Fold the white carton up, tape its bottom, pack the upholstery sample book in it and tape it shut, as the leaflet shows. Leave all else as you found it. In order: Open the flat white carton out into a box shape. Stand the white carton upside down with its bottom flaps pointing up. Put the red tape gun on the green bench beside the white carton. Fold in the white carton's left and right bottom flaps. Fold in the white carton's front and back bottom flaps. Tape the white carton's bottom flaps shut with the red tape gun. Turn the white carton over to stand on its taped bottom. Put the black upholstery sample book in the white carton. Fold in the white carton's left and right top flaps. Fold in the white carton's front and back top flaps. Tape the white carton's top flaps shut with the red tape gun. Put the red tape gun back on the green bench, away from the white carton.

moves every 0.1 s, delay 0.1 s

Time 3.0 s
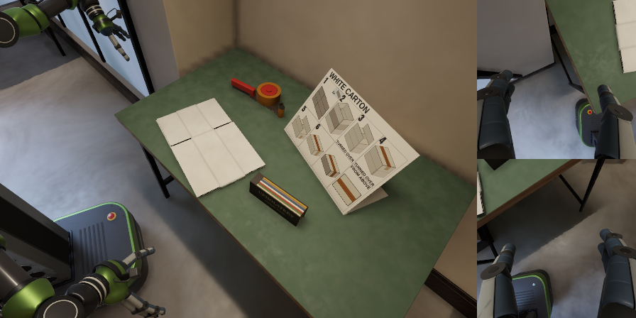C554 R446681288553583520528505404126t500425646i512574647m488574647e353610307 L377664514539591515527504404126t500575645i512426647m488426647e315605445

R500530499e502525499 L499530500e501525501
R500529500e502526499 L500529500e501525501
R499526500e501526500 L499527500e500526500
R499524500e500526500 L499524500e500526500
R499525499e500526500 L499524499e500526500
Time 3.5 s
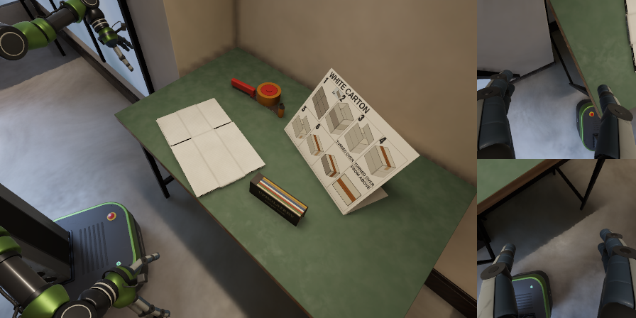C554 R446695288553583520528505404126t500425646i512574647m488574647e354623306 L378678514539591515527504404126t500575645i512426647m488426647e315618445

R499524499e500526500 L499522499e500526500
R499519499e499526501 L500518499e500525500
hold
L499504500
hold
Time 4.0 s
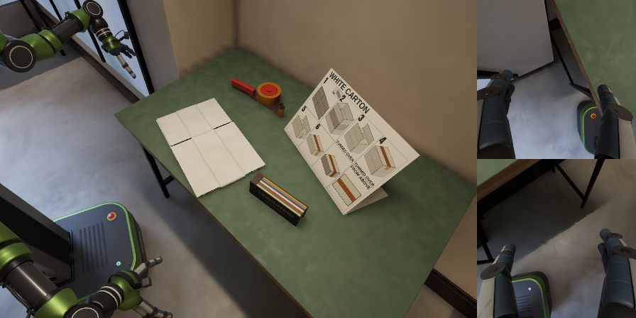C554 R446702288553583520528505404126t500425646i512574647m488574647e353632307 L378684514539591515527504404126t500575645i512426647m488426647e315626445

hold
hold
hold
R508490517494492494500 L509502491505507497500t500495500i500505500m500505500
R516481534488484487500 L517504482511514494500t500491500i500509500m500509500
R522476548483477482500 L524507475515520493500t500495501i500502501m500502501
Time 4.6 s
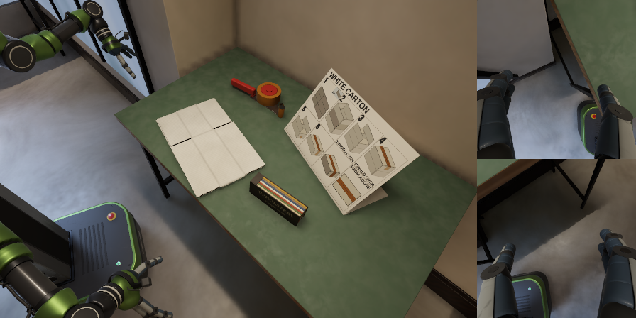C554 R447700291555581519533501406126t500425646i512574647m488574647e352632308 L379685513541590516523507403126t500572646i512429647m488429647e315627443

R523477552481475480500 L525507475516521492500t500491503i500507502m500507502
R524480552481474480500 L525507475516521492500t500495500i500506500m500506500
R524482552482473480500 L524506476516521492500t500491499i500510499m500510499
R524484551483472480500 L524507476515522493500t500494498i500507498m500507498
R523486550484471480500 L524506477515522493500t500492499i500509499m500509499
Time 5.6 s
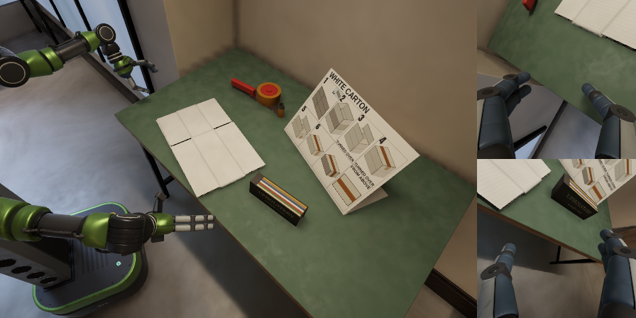C554 R469686336574555540566430472126t500425646i512574647m488574647e355632313 L402691493570569516468551420073t500546646i512456647m488456647e315630431

R523493546486470482500 L523506478513523494500t500495500i500504500m500504500
R523494545486470482500 L523506479513524494500t500487498i500510499m500510499
R523494545486469482500 L523506479513524495500t500494500i500506500m500506500
R523496545486469482500 L522506480513524495500t500491500i500508500m500508500
R523496545486469482500 L522505480512524495500t500494499i500505499m500505499
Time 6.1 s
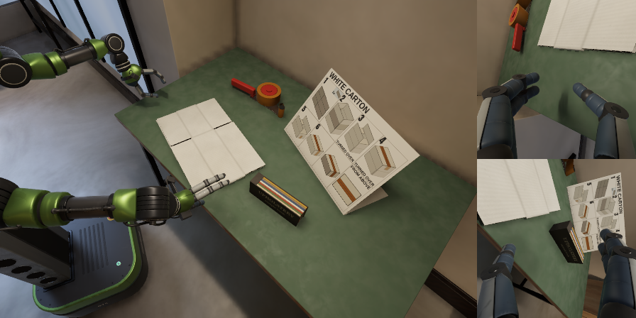C554 R478683354566546559549414512126t500425646i512574647m488574647e365630315 L412693484579562503450567445048t500533645i512467646m488467646e317630431

R523498544486469482500 L522505480512524495500t500497500i500503500m500503500
R522500543486469483500 L522505480512524495500t500492500i500509500m500509500
R521503541487471484500 L521505481512523496500t500489501i500511501m500511501
R519505536489474485500 L519505482510521496500t500489500i500511500m500511500
R512504524492483490500 L513502488507515497500t500495499i500503499m500503499
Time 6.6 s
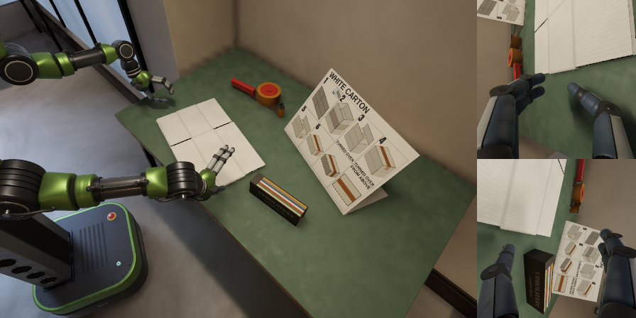C554 R489684376543546578507412548126t500425646i512574647m488574647e385622323 L423696475581557483441579482025t500521646i512479647m488479647e325627434

R505501511496492495500 L506501493t500488495i500510497m500510497
Lt500497499i500502499m500502499
Lt500492498i500507499m500507499
R498499499 Lt500489496i500509497m500509497
Lt500502501i500499501m500499501
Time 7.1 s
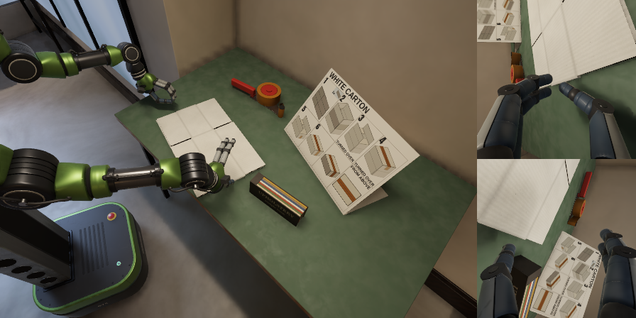C554 R491684381538547580496415552126t500425646i512574647m488574647e388621324 L425697472580556478441580491010t500512643i512486645m488486645e326627434

Lt500508503i500496502m500496502
hold
R499499499
hold
hold
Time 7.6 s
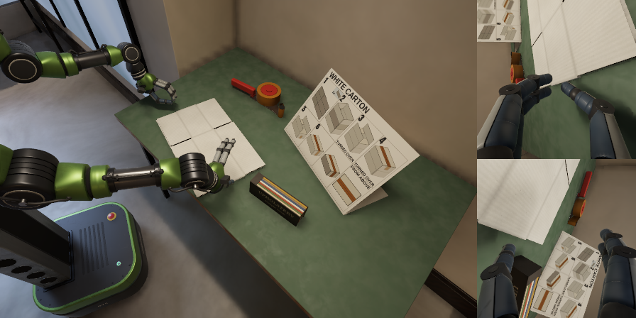C554 R491684381538547580496415552126t500425646i512574647m488574647e388621324 L426697472580556478441580491014t500516645i512485646m488485646e326627434

R499513500 L505512501
R499525500 L510524503
R499528500 L511527503
R499521500 L506521502
R499514500 L502514501
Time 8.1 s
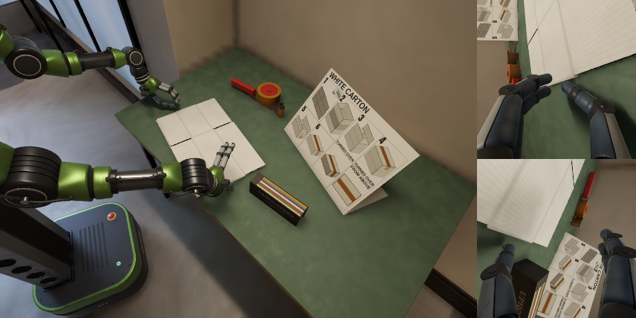C554 R491692381538547580496415552126t500425646i512574647m488574647e392619325 L429704473580556478441580491015t500516645i512485646m488485646e332624439

R498510499 L499511500
R498506499
L498504499
Rt500495498
hold
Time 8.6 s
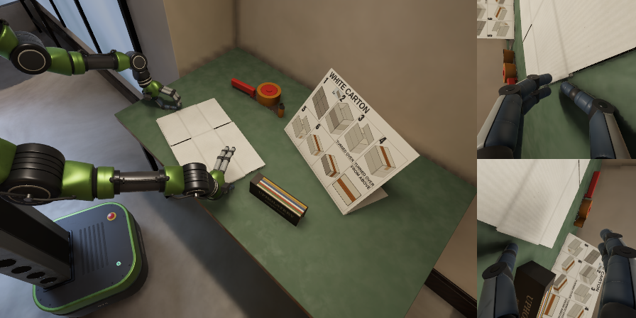C554 R491695380538547580496415552126t500429647i512574647m488574647e393617326 L429707473580556478441580491013t500515645i512485646m488485646e334623440

Rt500493497 L499503499t500503501
R498503501t500492497 Lt500504501
R497500503t500491496 L500500498
R495498505t500490496 L501497496t500505501
R493498509 L502497494
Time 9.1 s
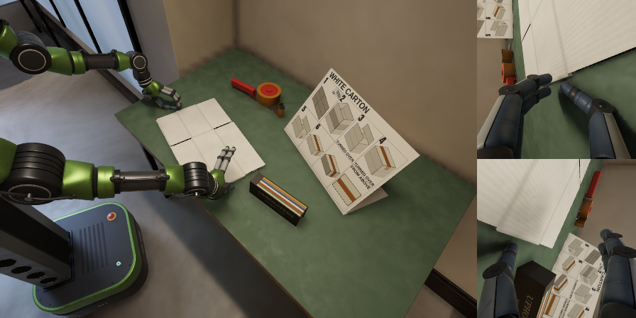C554 R491694381538547579496415553126t500427646i512574647m488574647e393618326 L429707473579557478440580491013t500515645i512485646m488485646e334623440

R490498511t500492496 L502497493t500505501
R490497510t500494497 L501498494
R492494508 Lt500503501
R494490506t500498499
R496486505
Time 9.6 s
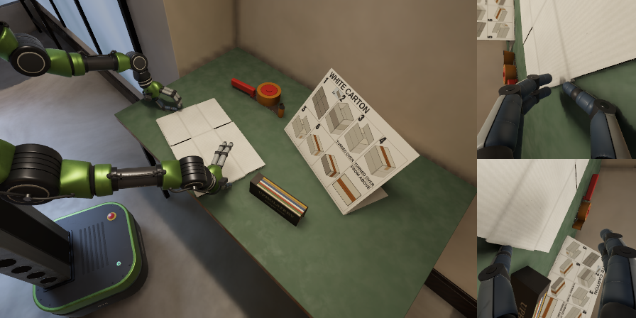C554 R489693385538547579496415553126t500418642i512574647m488574647e389620326 L430707472580556478441580491016t500518645i512485646m488485646e333624438

R495485506t500504502 Lt500501501
R495487507t500507503
R494491509t500508504
R494494510t500510505
R494495510502500502500t500512506
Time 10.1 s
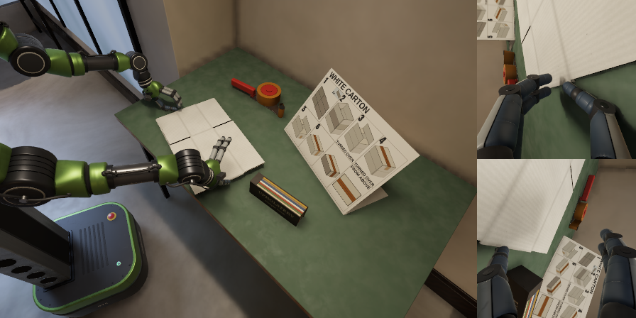C554 R488688386538548579495416553126t500416641i512574647m488574647e386621326 L430706472580556478441580491016t500518646i512485646m488485646e333624438

R495494509503501503500t500515507 Lt500500501
R497492507504502506500t500518508
R499489506506504508500t500520509 Lt500499500
R500483507508508511500t500521509
R500476509510512513500t500522509
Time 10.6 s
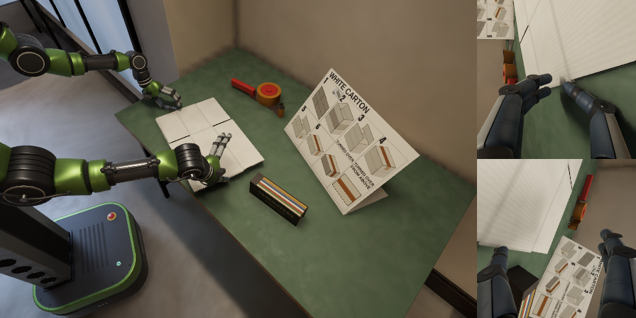C554 R488685387538549578498415553126t500416641i512574647m488574647e387621327 L429706473580557479441580492016t500518646i512485646m488485646e333624439

R500471512511515515500t500521508 Lt500499500
R498470515511516515500t500520507
R496471517512517516500 Lt500498500
R495473519513517516500t500511503
R494476520513517516500t500504501
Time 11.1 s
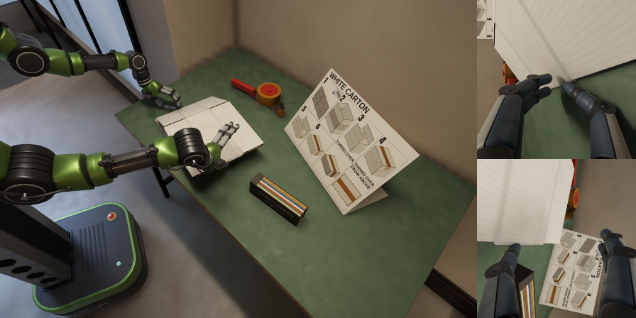C554 R490672389546549574523413543121t500435649i512574647m488574647e387621328 L429706473580557479441580492016t500518646i512485646m488485646e333624439

R493478521513516515500t500496499 Lt500498500
R489478524512515513500t500490497
R485478529511512511500t500485496 Lt500498500
R481481534508508508500t500482495
R478485538505504504500t500480494
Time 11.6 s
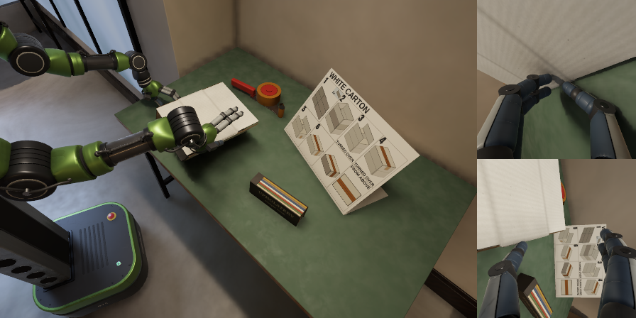C554 R488660397554548569546414523114t500442651i512574647m488574647e386621330 L429706473580556479441580491016t500518646i512486645m488485646e333624439

R475489540502501501500t500478492 Lt500495499i500497503
R478489537501499498500t500483492 Lt500499500
R484490525t500490495 Li500499502
Lt500501500
Rt500498499
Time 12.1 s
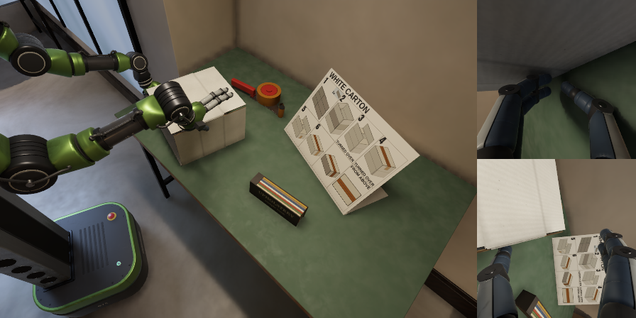C554 R479655413554547569548415520126t500418642i512574647m488574647e382622335 L430707472580556478441580491014t500516646i512484647m488485646e333624438

Rt500501501
Rt500503502
Rt500505503
Rt500506503
Rt500506502
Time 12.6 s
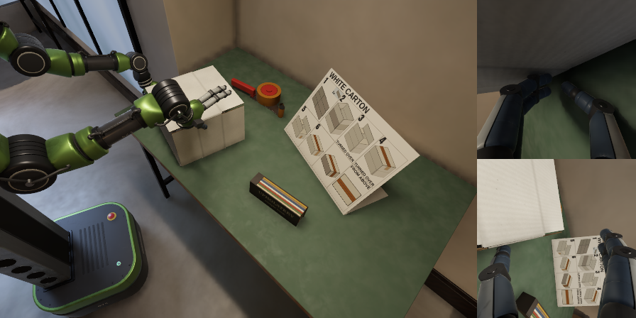C554 R479655413554547570548415520126t500420643i512574647m488574647e382622335 L430707471580556478441580491014t500516646i512485647m488485646e333624438

Rt500505502
R500500498500500500500
R506505484496497496500t500502501 Li500498500
R513511469492493490500
R516519461490490487500t500501500
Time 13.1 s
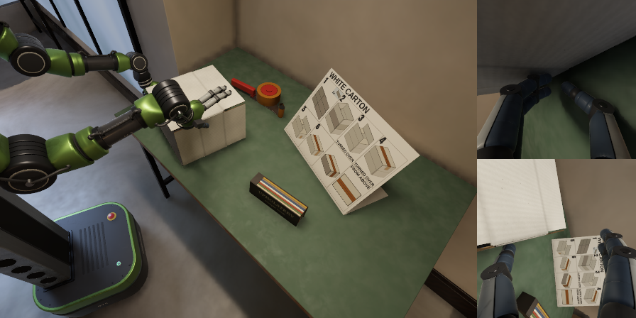C554 R480655411554547569545414523126t500425646i512574647m488574647e382622333 L430707472580556478441580491015t500516646i512484647m488485646e333624438

R514524463490488486500 L498498499t500501500i500499499m500499500
R510529469490486486500 L486488498500499500500i500501499
R507531473491485487500t500499500 L473478497500497499500t500503500i500498500m500497501
R505534476492484487500 L466475491498492498500t500505500i500496500m500495500
R502536476492484488500t500499500 L469479484497487496500t500503500i500497500m500497500
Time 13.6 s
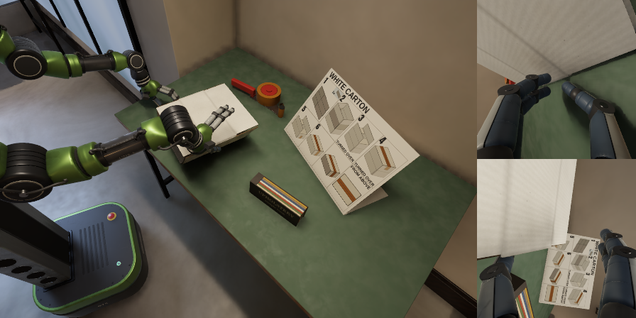C554 R485667397549547574521412542126t500426646i512574647m488574647e382623329 L425702471580556480442581490018t500518646i512483647m488483647e324628432

R499535470493490488500 L473484478496483495500t500508500i500492500m500492500
R496532462493498489500 L476487475495481494500t500503500i500497500m500497500
R490527458495505488500t500501500i500499500m500499500 L477488474495480494500t500510500i500490500m500490500
R482522458495509487500t500503500i500497500m500497500 L477488474495479494500t500502500i500498500m500497500
R468516466495508487500t500505501i500497501m500497501 L477487475495479494500t500510500i500490500m500490500
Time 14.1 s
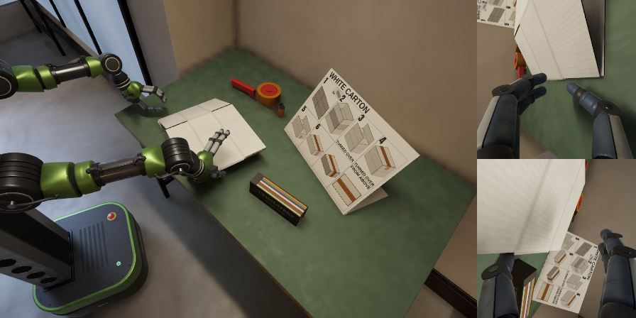C554 R484682382551545573501415552126t500426646i512573647m488573647e373628322 L414696462587549499452583470036t500527646i512474647m488475647e304632417

R455511475495505487500t500501500i500498500m500498500 L477487475495480493500t500502500i500498500m500497500
R446507484495502487500t500502500 L479488475495480493500t500510500i500490500m500490500
R441505488495500487500t500506502i500495501m500495501 L481490475496480493500t500502500i500498500m500498500
R439504491495500487500t500501499i500499499m500499499 L487492474497480493500t500510500i500490500m500490500
R440505492494499486500t500503499i500497499m500497499 L493495474498481493500t500502500i500497500m500497500
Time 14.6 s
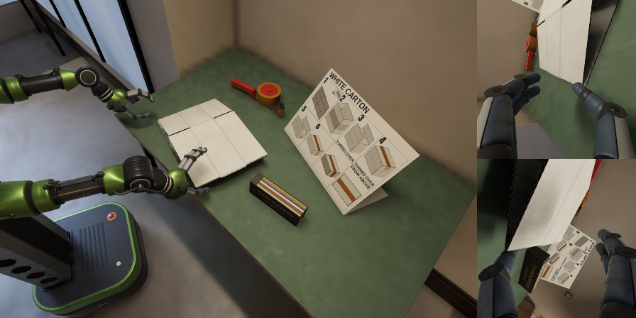C554 R464686372563540567488420559120t500431647i512568647m488568647e345632313 L405691452588542523472584453051t500535646i512466647m488466647e286631407

R446506498494500485500t500496498i500497499m500497499 L500499473500481493500t500510500i500490500m500490500
R454506506494501484500i500496500m500496500 L506502472501481492500t500503500i500497500m500497500
R464507518494503482500i500495500m500495500 L512504470502480491500t500510500i500490500m500490500
R472508527493503481500i500495500m500495500 L515505469502480491500t500503500i500497500m500497500
R477508532493504480500i500495500m500495500 L517505469502481491500t500510500i500489500m500489500
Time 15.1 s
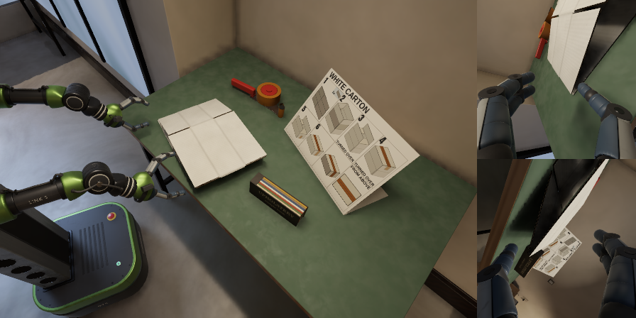C554 R444689374573530562472431567117t500428645i512563647m488563647e332631304 L407691440581532549497586449071t500545646i512456647m488456647e282630413

R480507534493504479500i500495500m500495500 L517506469502481491500t500504500i500496500m500496500
R480507534493504478500i500495500m500495500 L517506470503481491500t500511499i500489499m500489499
R480506533494504479500i500495500m500495500 L517505471503481492500t500514499i500486499m500486499
R485503524496503485500t500503501i500499500m500499500 L512502479502486494500
R491500512498501492500t500511503i500494501m500494501 Li500492500m500492500
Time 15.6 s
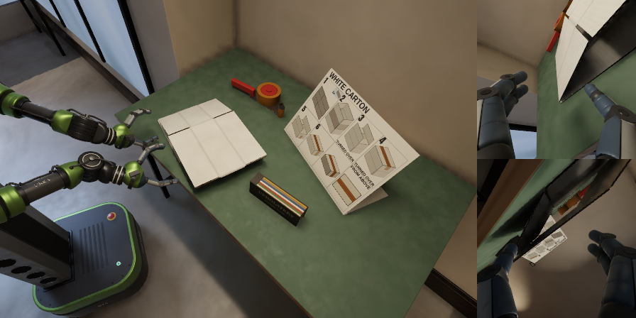C554 R435692388583512554458450576110t500428645i512556647m488556647e342632310 L414693428567520572521587456100t500559646i512442647m488442647e298632415

R497499503499500497500t500503500i500497500m500497500
Rt500509499i500498500m500498500
Rt500508499
Rt500510500
Rt500505501i500494500m500494500
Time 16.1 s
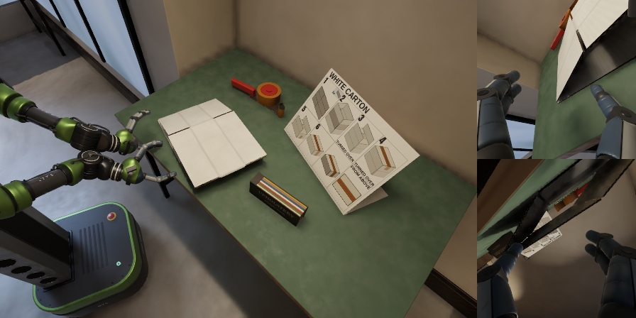C554 R434692390584509554456453577097t500439646i512553647m488553647e343632310 L415693426564519574525587457110t500564645i512437647m488437647e299632415

Rt500502500i500501500m500501500
Rt500504500i500497500m500497500 L504501502
Rt500513500i500492500m500492500 L515503508
Rt500499500i500501500m500501500 L524504513
Rt500498499i500504500m500504500 L527503515
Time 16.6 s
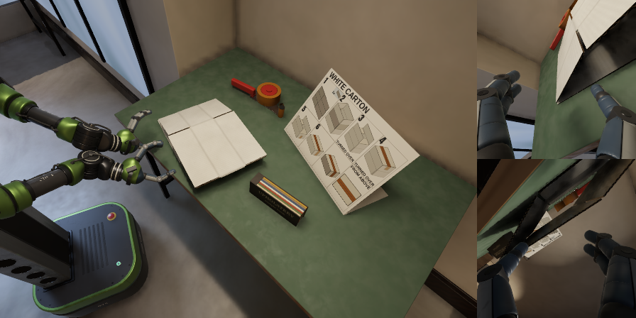C554 R434692390584509554456453577079t500451646i512547647m488547647e343632310 L418694428564519574524587457110t500564645i512437647m488437647e303632414

L525502515
L522500514
L518499511
L510499506
L504499502
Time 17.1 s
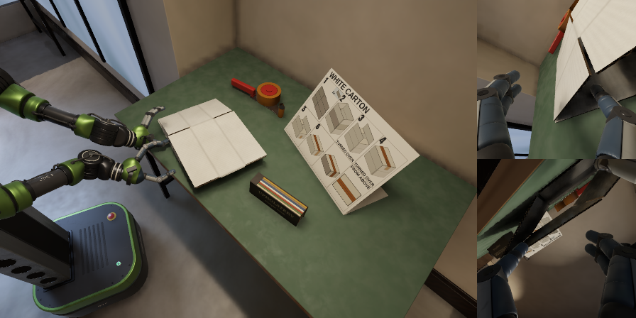C554 R434692390584509554456453577090t500446645i512553647m488553647e343632310 L428695434564519574525587457110t500564645i512437647m488437647e311632413

hold
Lt500494500i500505500m500505500
hold
Lt500494500i500505500m500505500
Lt500494500i500505500m500505500
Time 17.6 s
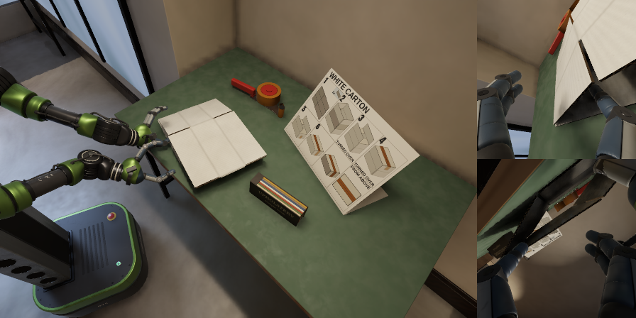C554 R434692390584509554456453577090t500446645i512553647m488553647e343632310 L429695434564519574524587457101t500559645i512441647m488441647e312632413

Lt500494500i500505500m500505500
Lt500494500i500505500m500505500
Lt500494500i500505500m500505500
Lt500494500i500505500m500505500
Lt500494500i500505500m500505500
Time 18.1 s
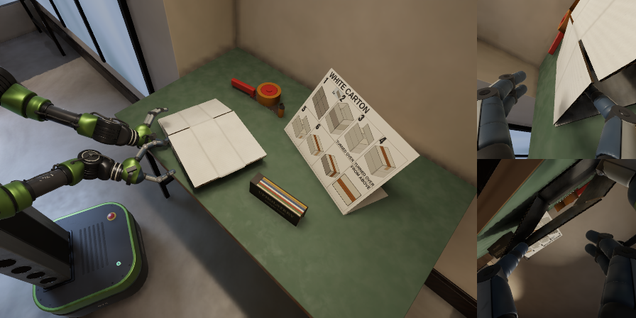C554 R434692390584509554456453577090t500446645i512553647m488553647e343632310 L429695434564519574524587457087t500551645i512447647m488447647e312632413

Lt500494500i500505500m500505500
Lt500494500i500505500m500505500
Lt500494500i500505500m500505500
Lt500495500i500505500m500505500
Lt500495500i500505500m500505500
